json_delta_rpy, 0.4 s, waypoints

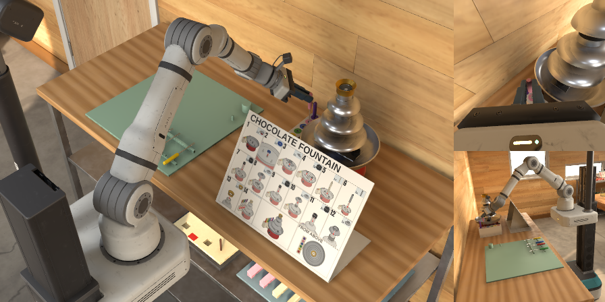R 770 15 181, 60 -56 -57, -68 -73 0, 11. Base. Camera -453 -906 1384, 50 53 -68, 71 -71 -3

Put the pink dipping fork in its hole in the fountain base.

{"arm": {"position": {"x": -0.3, "y": -0.1, "z": -44.5}, "grip": 0.00}}
